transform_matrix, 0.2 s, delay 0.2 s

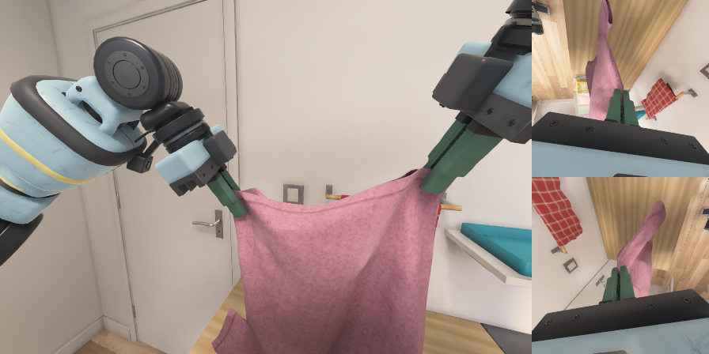R 445 -73 565, 45 26 -86, -87 -11 -49, 3. L 443 172 505, 38 -38 -84, 92 12 36, 3. Base. Head 20 10. Camera 185 32 604, 93 34 -17, 34 -94 0
right matrix: 0.220 -0.866 0.449 0.445 -0.960 -0.109 0.260 -0.073 -0.176 -0.488 -0.855 0.565; gripper: 0.003
left matrix: 0.037 0.925 0.378 0.443 0.918 0.118 -0.379 0.172 -0.395 0.361 -0.845 0.505; gripper: 0.003
base: 0.000 0.000 0.000
head: 0.349 0.175

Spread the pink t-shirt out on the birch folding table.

right matrix: 0.084 -0.866 0.492 0.435 -0.981 0.013 0.191 -0.066 -0.172 -0.499 -0.849 0.560; gripper: 0.000
left matrix: 0.041 0.877 0.479 0.442 0.977 0.066 -0.205 0.207 -0.211 0.476 -0.853 0.537; gripper: 0.001
head: 0.347 0.178
